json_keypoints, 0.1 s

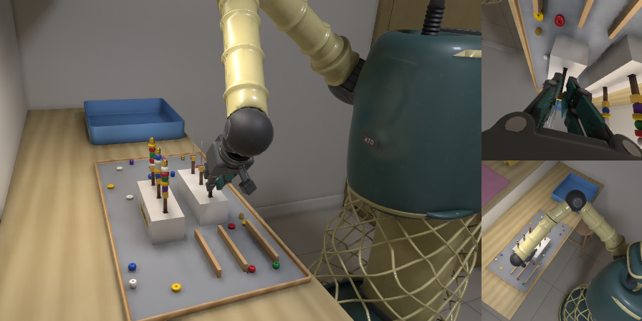R 657 -34 124, -8 -70 -71, 99 -11 0, 11. Camera 1023 678 499, -48 -79 -38, -87 50 6
{"arm": {"points": [666.2, 50.0, 208.8, 641.2, -32.7, 124.0, 672.0, -36.2, 124.1]}}

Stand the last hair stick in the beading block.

{"arm": {"points": [666.0, 49.7, 195.7, 646.8, -33.5, 110.8, 666.8, -35.7, 110.9]}}
